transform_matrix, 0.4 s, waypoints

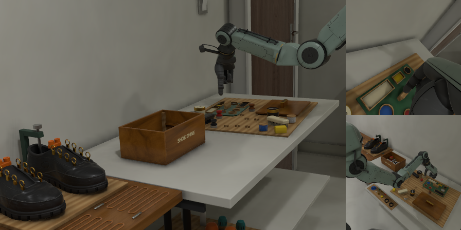R 752 -153 112, 2 10 -99, 32 -94 -9, 45, tips 19 12 149, 19 100 150, 8 53 90, -13 49 79. Base. Camera 85 1625 481, 44 -87 -24, -90 -44 -5
matrix: 0.946 0.324 0.024 0.752 0.321 -0.942 0.100 -0.153 0.055 -0.087 -0.995 0.112; gripper: 0.045; thumb: 0.019 0.012 0.149; index: 0.019 0.100 0.150; middle: 0.008 0.053 0.090; ring: -0.013 0.049 0.079
base: 0.000 0.000 0.000

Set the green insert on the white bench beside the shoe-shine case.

matrix: 1.000 0.004 -0.002 0.755 0.004 -1.000 0.005 -0.237 -0.002 -0.005 -1.000 0.075
